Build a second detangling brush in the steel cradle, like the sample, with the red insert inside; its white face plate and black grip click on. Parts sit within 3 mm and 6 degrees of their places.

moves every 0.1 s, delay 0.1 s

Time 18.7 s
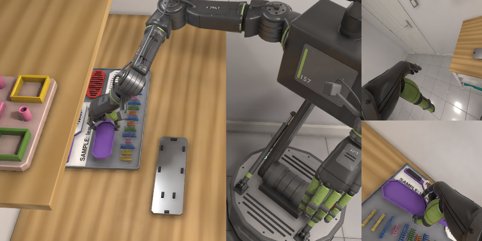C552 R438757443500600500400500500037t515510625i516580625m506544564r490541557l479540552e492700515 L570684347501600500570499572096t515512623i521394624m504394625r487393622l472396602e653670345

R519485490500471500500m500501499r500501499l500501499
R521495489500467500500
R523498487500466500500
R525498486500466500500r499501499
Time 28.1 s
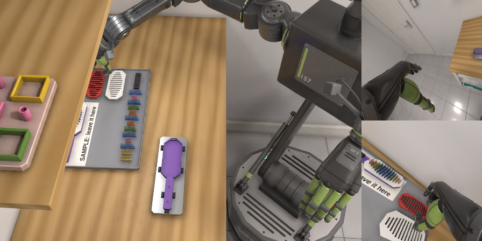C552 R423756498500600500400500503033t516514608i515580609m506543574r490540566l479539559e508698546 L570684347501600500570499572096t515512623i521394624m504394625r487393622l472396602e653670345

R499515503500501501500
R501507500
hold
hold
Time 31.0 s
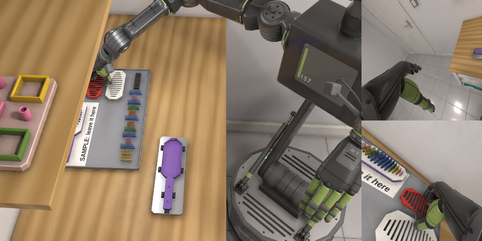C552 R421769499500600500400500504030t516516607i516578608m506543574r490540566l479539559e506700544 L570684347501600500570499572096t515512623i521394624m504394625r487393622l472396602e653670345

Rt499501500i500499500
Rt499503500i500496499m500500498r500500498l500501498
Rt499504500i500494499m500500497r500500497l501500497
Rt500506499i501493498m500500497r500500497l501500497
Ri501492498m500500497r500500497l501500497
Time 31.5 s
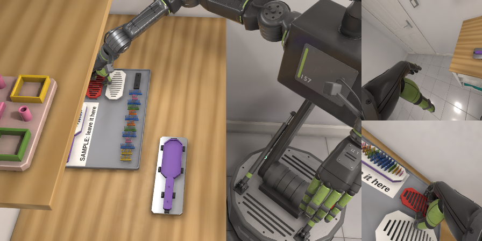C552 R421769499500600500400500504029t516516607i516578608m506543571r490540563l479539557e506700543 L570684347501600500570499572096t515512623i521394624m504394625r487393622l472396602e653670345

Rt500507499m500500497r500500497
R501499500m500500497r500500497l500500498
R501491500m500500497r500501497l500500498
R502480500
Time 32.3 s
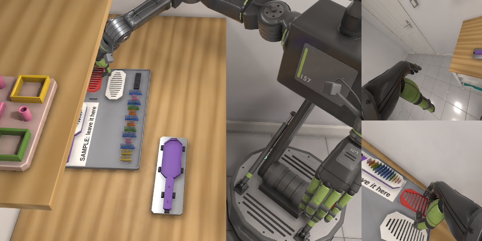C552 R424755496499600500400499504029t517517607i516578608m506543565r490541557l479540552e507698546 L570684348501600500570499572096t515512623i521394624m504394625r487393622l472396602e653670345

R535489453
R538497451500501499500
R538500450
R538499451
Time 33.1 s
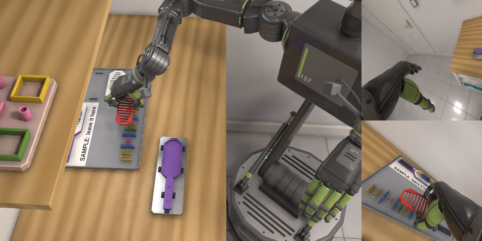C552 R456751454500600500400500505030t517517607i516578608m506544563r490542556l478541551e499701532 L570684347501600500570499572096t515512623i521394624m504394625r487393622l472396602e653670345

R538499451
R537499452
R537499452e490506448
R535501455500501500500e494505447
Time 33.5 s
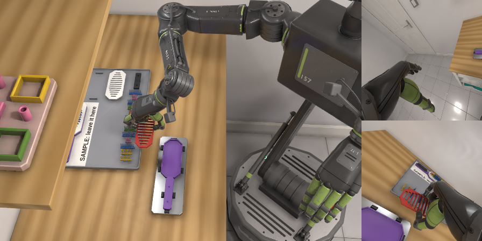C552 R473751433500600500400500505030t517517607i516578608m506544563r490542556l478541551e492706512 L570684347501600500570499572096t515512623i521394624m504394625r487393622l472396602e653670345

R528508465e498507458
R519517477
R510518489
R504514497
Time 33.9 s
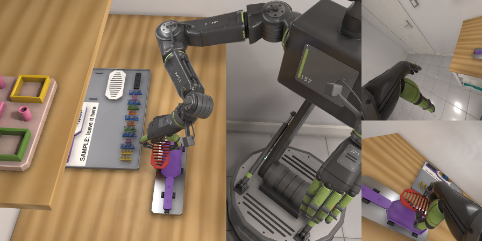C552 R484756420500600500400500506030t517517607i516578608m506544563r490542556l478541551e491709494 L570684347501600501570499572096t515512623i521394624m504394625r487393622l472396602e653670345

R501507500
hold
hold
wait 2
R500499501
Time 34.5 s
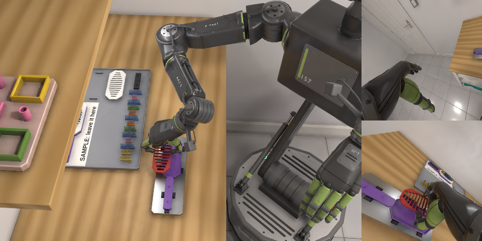C552 R485759419500600500400500506030t517517607i516578608m506544563r490542556l478541551e492711493 L570684347501600501570499572096t515512623i521394624m504394625r487393622l472396602e653670345

R500500502
hold
hold
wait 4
R508501500
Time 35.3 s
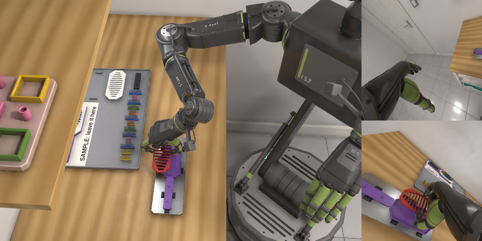C552 R485759419500600500400500506030t517517607i516578608m506544563r490542556l478541551e492711493 L570684347501600501570499572096t515512623i521394624m504394625r487393622l472396602e653670345

R515504500
R517508499501499500500
R515510499
R510509500t498507498m500501500r499501499l500501500
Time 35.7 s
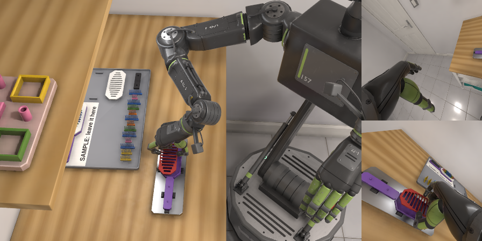C552 R490762419500600500400500505030t517517607i516578608m506544563r490542556l478541551e492713492 L570684347501600501570499572096t515512623i521394624m504394625r487393622l472396602e653670345

R504508501
R501507501
R501505500
R501502500
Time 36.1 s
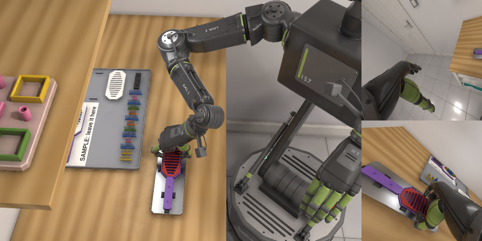C552 R492766419500600500400500505030t516517607i516578608m506545563r489543556l478542551e493715491 L570684347501600501570499572096t515512623i521394624m504394625r487393622l472396602e653670345

hold
hold
Rt500503499i501496499
Rt500499500i500499500
Rt500498501i500502504
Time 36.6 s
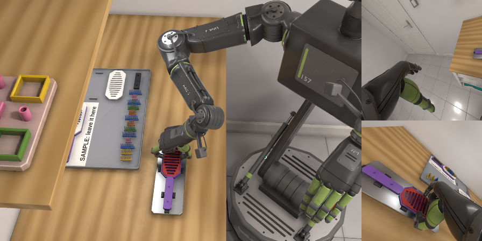C552 R492767419500600500400500505030t516517607i516578608m506545563r489543556l478542551e493716491 L570684347501600500570499572096t515512623i521394624m504394625r487393622l472396602e653670345

Rt499497502i499503505
hold
hold
Ri500504502
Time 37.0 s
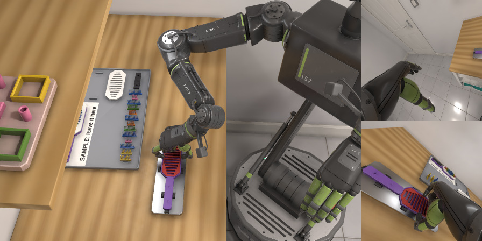C552 R492766419499600500400499505033t515514609i515579612m506545563r489543556l478542551e493716491 L571684347501600501570499572096t515512623i521394624m504394625r487393622l472396602e653670345

R499502501500500499500i500504502
R500497502i500505503
R500487502
R495477509i499504502
R489473523t500499501i500499497m500499504r500499504l501498502e496483524
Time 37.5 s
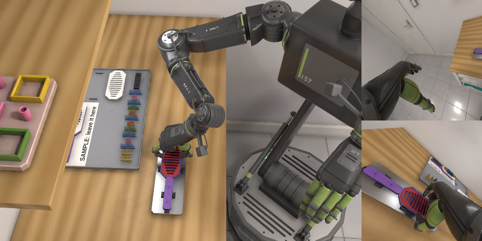C552 R492764419500600500400500505035t515514609i515583614m506545563r489543556l478542551e493715491 L570684347501600501570499572096t515512623i521394624m504394625r487393622l472396602e653670345

R482479540i500497496m500498507l500499503e498483543
R476489552m500498507r500498507l501498506e503485558
R472497557m500500506l500500504
R471499558m500500504r500501503l500500502
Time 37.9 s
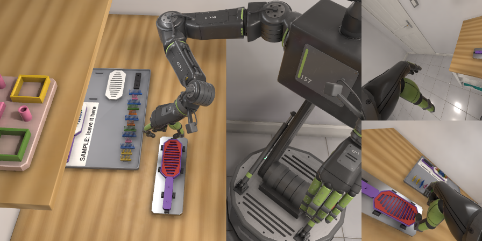C552 R484755434500600500400500505034t515513610i515581611m506543569r490541560l478540554e492708508 L570684347501600501570499572096t515512623i521394624m504394625r487393622l472396602e653670345

R471499558m500500503r500500502l500500502
R472499558r500500502
R472498558r500499502
R473498558l501500501
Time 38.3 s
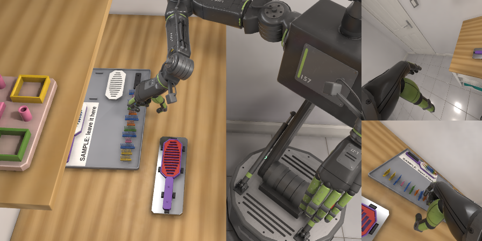C552 R470756460500600500400500505034t515513610i515581611m506543574r490541565l478540558e501702536 L570684347501600501570499572096t515512623i521394624m504394625r487393622l472396602e653670345

R476503551
R481510540
R488515526l500499501
R495515512
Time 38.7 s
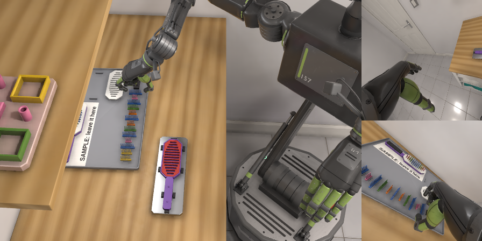C552 R459758482501600500400501505034t515513610i515581611m506543574r490540566l479540559e512696551 L570684348501600500570499572096t515512623i521394624m504394625r487393622l472396602e653670345

R499511503
R500505500500500501500
hold
hold
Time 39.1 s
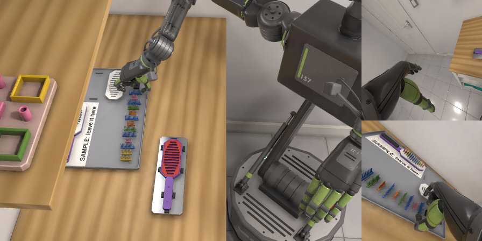C552 R457763485500600500400500505034t515513610i515581611m506543574r490540566l478539560e513695552 L570684347501600500570499572096t515512623i521394624m504394625r487393622l472396602e653670345

hold
hold
R501498499
R502498498
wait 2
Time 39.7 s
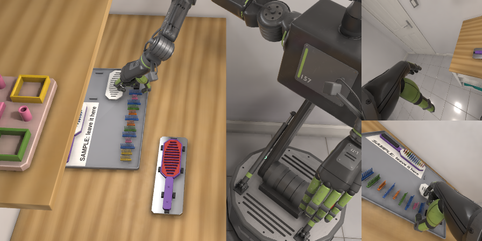C552 R457763484500600500400500505034t515513610i515581611m506543574r490540566l478539560e513696552 L570684348501600500570499572096t515512623i521394624m504394625r487393622l472396602e653670345

hold
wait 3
R502505499500499500500t502511496i502488497
R502511499t502512496
R501511500500499500500
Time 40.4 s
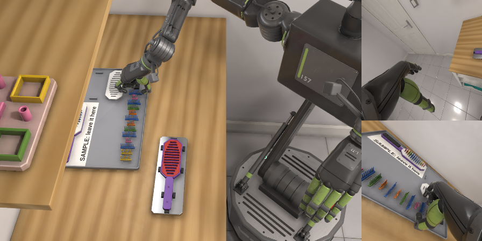C552 R458765484500600500400500504025t516519608i516574609m506543574r490540566l478539560e513696552 L570684348501600500570499572096t515512623i521394624m504394625r487393622l472396602e653670345

R501509500t501507499i501494499
R501505500t500497500i501498499l501500499
Rt500497500i500497500l501500500
Rt500501500
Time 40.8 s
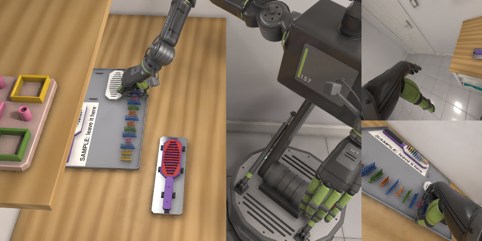C552 R458769484500600500400500503016t517524607i518567607m506543574r490540566l479539559e512696551 L570684348501600500570499572096t515512623i521394624m504394625r487393622l472396602e653670345

hold
Rt501505500
Rt500501499i500497499
Rt501504500i501495500
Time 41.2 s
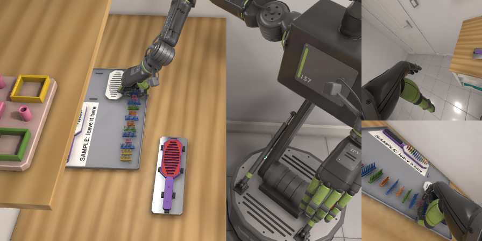C552 R458769484500600500400500504012t517527607i517565608m506543574r490540566l479539560e512696551 L570684348501600500570499572096t515512623i521394624m504394625r487393622l472396602e653670345

hold
Rt500504500i500495500
Rt500503500i500495500
Rt500503500i501495500
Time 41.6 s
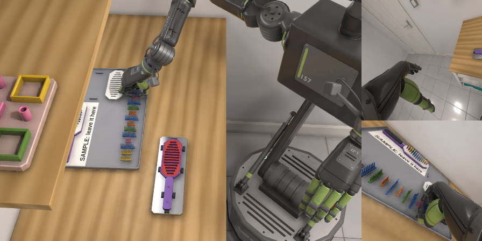C552 R458769484500600500400500504006t518531607i518560608m506543574r490540566l479539560e512696551 L570684348501600500570499572096t515512623i521394624m504394625r487393622l472396602e653670345

Rt500500499i500499499
Ri500499498m500500498r500500498l500501498
Rm500500497r500500497
Rt500503499i500497499l500500498
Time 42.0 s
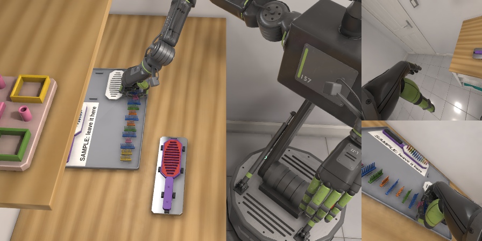C552 R458768484500600500400500504005t517531606i518559608m506543573r490540565l479539558e512696551 L570684348501600500570499572096t515512623i521394624m504394625r487393622l472396602e653670345

Rm500500498r500501498l500500498
hold
hold
Rt500501500m500500499
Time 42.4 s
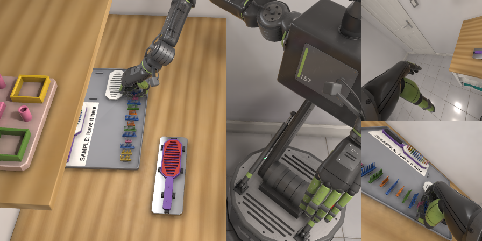C552 R458769484500600500400500504004t517532606i518559608m507543570r490541562l478540556e512696551 L570684348501600500570499572096t515512623i521394624m504394625r487393622l472396602e653670345

Rt500500499i500499500m500501500
Rt500499500i500501500m500500501
Rt500497500i500503500m500500501
hold
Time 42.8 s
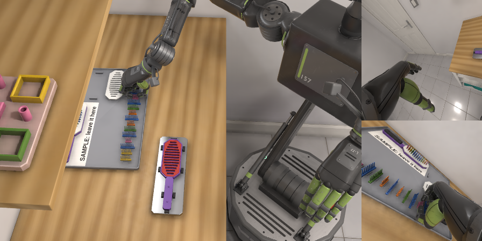C552 R458768484500600500400500504005t517531606i518560609m507544570r490541562l478540556e512696551 L570684348501600500570499572096t515512623i521394624m504394625r487393622l472396602e653670345

hold
Rt500501500i500502500m500500501r500500502l500500502
Rm500500502
Ri500501499m500500503r500500502
Rr500500502l501500501
Rl501500501
Rr500499501
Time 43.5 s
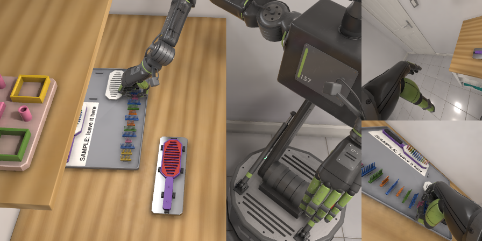C552 R458769484500600500400500504008t517531606i518563608m507543574r490541565l479539558e512696551 L570684348501600500570499572096t515512623i521394624m504394625r487393622l472396602e653670345

R501499500r500499501l500500501
R501500501
R501502502
hold
hold
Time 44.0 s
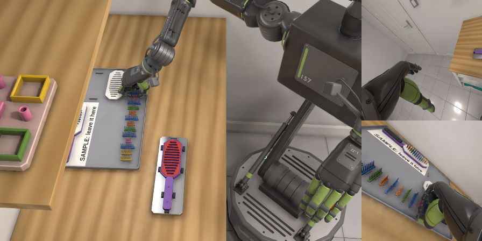C552 R458769485500600500400500504008t517531606i518563608m507543574r490540566l478539559e512696551 L570684348501600500570499572096t515512623i521394624m504394625r487393622l472396602e653670345

hold
Rt500505500i500495500
hold
Ri500495500
Rt500500499i500499499
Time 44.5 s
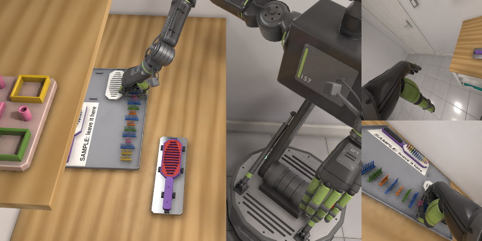C552 R458769485500600500400500504004t517533607i518561608m507543574r490540566l478539559e512696551 L570684348501600500570499572096t515512623i521394624m504394625r487393622l472396602e653670345

Rm500500498r500500498l500500498
Rm500500497r500500497
Rt500502499i500498499r500500497l501500497
Rm500500498r500501498
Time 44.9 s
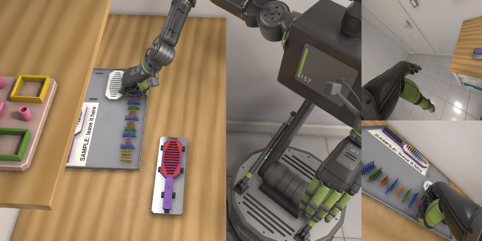C552 R458769485500600500400500504004t517533606i518561608m507544572r490540564l478539558e512696551 L570684348501600500570499572096t515512623i521394624m504394625r487393622l472396602e653670345

hold
hold
R502489500
R502477499
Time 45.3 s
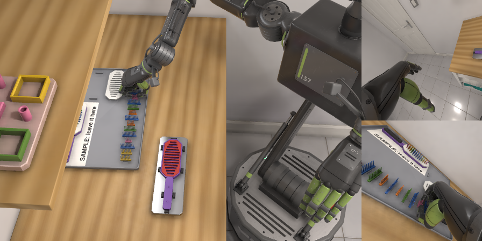C552 R458769485500600500400500504004t517533606i518560607m507544570r490541562l479539556e512696551 L570684348501600500570499572096t515512623i521394624m504394625r487393622l472396602e653670345

R504466492
R509461481
R516472463500501500500
R521488448
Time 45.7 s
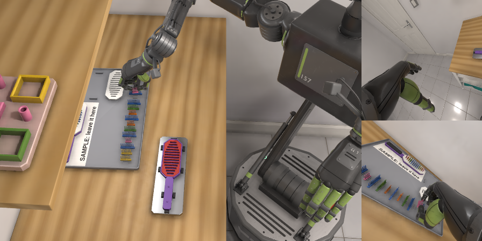C552 R460755479500600500400500504004t517533606i518560607m507544570r490541562l479539556e512696551 L570684348501600500570499572096t515512623i521394624m504394625r487393622l472396602e653670345

R523497441e467517456
R524499441500501500500e468513447
R525499441
R525499441500501500500
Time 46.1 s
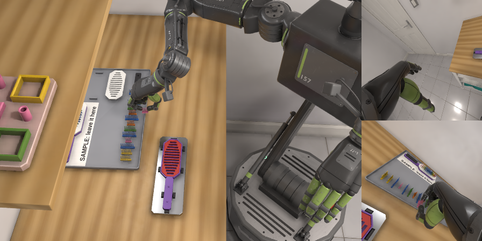C552 R471754453500600500400500505004t517533606i518560607m507544570r490541562l479539556e499702533 L570685347501600500570499572096t515512623i521394624m504394625r487393622l472396602e653670345

R524499442
R524499442
R525499442500501500500
R524499443e499502435
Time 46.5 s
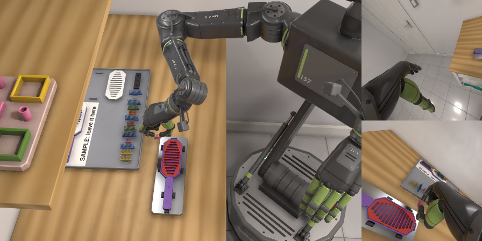C552 R482753428500600500400500506004t517533606i518560607m507544570r490541562l479539556e492708505 L570684347501600500570499572096t515512623i521394624m504394625r487393622l472396602e653670345

R521501449e502493445
R517504460e505490454
R511509477e504491472
R505511491
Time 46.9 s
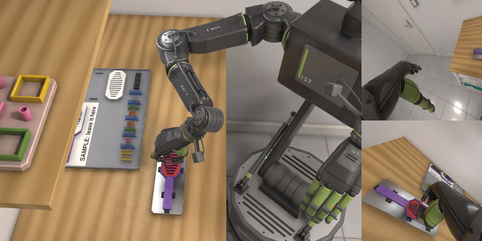C552 R491755407500600501400500507004t517533606i518560607m507544570r490541562l479539556e493707481 L570684347501600501570499572096t515512623i521394624m504394625r487393622l472396602e653670345

R501507499
R500502501
hold
R500499501500501500500
hold
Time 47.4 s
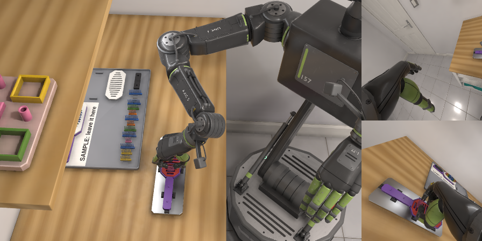C552 R491758406500600500400500507004t517533606i518560607m507544570r490541562l479539556e493706478 L570684347501600500570499572096t515512623i521394624m504394625r487393622l472396602e653670345

R501499501
hold
hold
R500499502
R500500502
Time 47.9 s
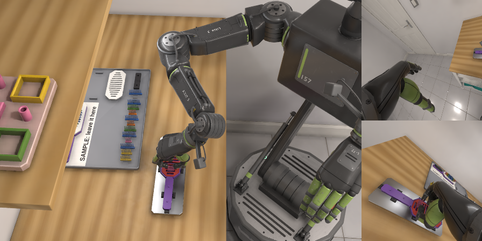C552 R491758406500600500400500508004t517533606i518560607m507544570r490541562l479539556e493706478 L570684347501600501570499572096t515512623i521394624m504394625r487393622l472396602e653670345

hold
hold
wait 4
R500504501500501500500
R499510501500502500500
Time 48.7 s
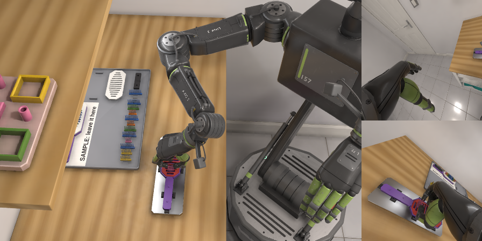C552 R491758406500600500400500508004t517533606i518560607m507544570r490541562l479539556e493707478 L570684347501600501570499572096t515512623i521394624m504394625r487393622l472396602e653670345

R499513501
R500511501
R501508501
R501505501
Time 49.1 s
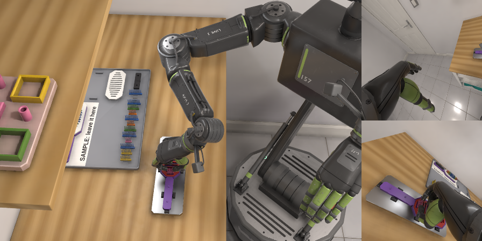C552 R491763406500600500400500510004t517533606i518560607m507544570r490541562l479539556e494709478 L570684347501600501570499572096t515512623i521394624m504394625r487393622l472396602e653670345

hold
hold
hold
Rt501501500m500500499r500500499
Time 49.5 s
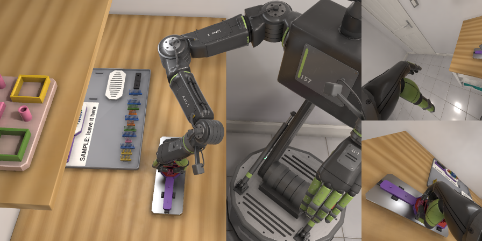C552 R491765406500600500400500510004t517533606i518560607m507544570r490541562l479539556e494710478 L570684347501600501570499572096t515512623i521394624m504394625r487393622l472396602e653670345

Ri500499500m500500499
Rt500499500i500501500m500500501r500500501
Rt500496501i500503500m500500501r500500501
Rt499494501i499505500
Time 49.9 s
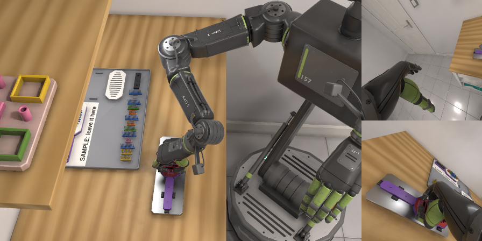C552 R491765406500600500400500510005t518533606i518561608m507544569r490541562l479539556e494710478 L570684347501600501570499572096t515512623i521394624m504394625r487393622l472396602e653670345

Rt499493501i499507500m500500502r500500501l500500502
Rt499496500m500500503r500500502
Rt500498499
Rm500500502r500500502l500500502
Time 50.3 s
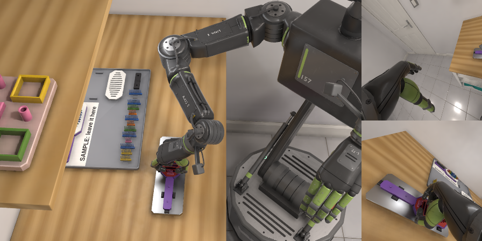C552 R491765406500600500400500510015t517525607i517568608m507543572r490541564l479539558e494710478 L570684347501600501570499572096t515512623i521394624m504394625r487393622l472396602e653670345

hold
R500498501
R500490501
R499481503
R493477515e495486514
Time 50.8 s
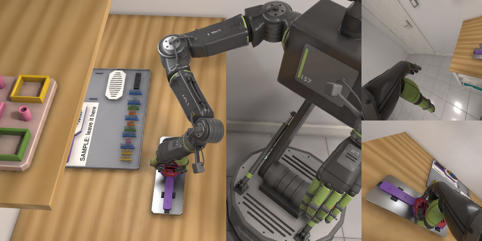C552 R491762406500600500400500510016t517525606i517568608m507543574r490541566l479539559e494709478 L570684347501600501570499572096t515512623i521394624m504394625r487393622l472396602e653670345

R486480530
R478488543500499499500
R473495552
R472499555500498500500e502494559
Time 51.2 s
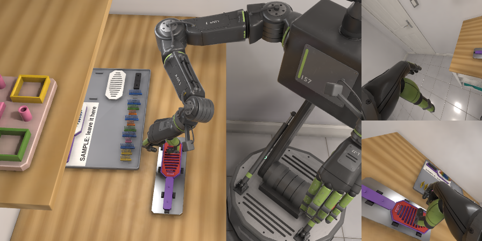C552 R483756421500600500400500509016t517525606i517568608m507543574r490541566l479539559e491705491 L570684347501600501570499572096t515512623i521394624m504394625r487393622l472396602e653670345

R472500555e507493560
R472500554500499500500e511492557
R473499553500499500500
R473498554500499500500
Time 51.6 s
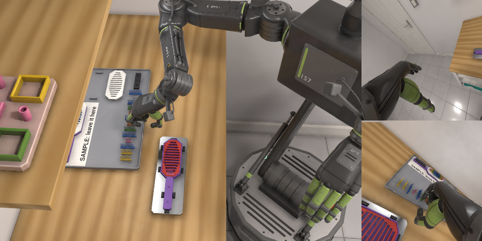C552 R469756444500600500400500507016t517525606i517568608m507543574r490541566l479539559e493702517 L570685347501600501570499572096t515512623i521394624m504394625r487393622l472396602e653670345

R474499552500499501500
R479507542500499501500
R485514529500499500500
R492515516
